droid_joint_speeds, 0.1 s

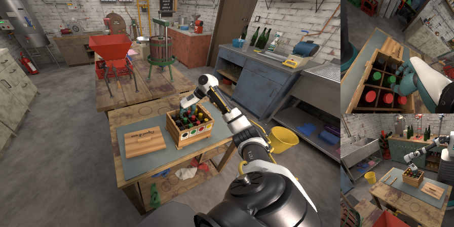R joints 27 55 89 88 -96 -57, 455 -435 168, 0 0 -100, 42 91 0, 17, tips 15 25 124, 15 68 126, 7 44 66, -10 42 58, -22 40 54. Torso joints 355. Base. Head -35 40. Camera 76 -54 664, 61 -43 -67, -57 -82 2

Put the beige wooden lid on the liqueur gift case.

[0.17, 0.06, 0.04, 0.08, -0.14, 0.13, 0.81, 0.000, 0.000, 0.000, 0.000, 0.000, 0.000, 0.000, 0.000, 0.000, 0.000, -0.001, 0.018, 0.004, -0.003, 0.021, 0.000, 0.000, 0.000, 0.00, 0.00, 0.00]
